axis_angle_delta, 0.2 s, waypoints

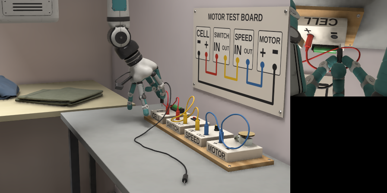R 540 108 88, 55 -6 -83, 68 61 40, 79, tips 0 -107 138, 111 -36 129, 7 13 146, 12 -17 93, -12 0 146. Base. Camera -40 -1259 383, 35 92 -20, 93 -36 -1

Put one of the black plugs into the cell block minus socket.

position: 0.1 0.0 -0.5; rotation: -0.54 -0.17 -0.82 0.3; gripper: 6.4; index: 0.0 0.0 0.0; middle: -0.6 -0.4 -0.4; ring: 0.0 0.0 0.0; little: 0.8 0.5 -0.5
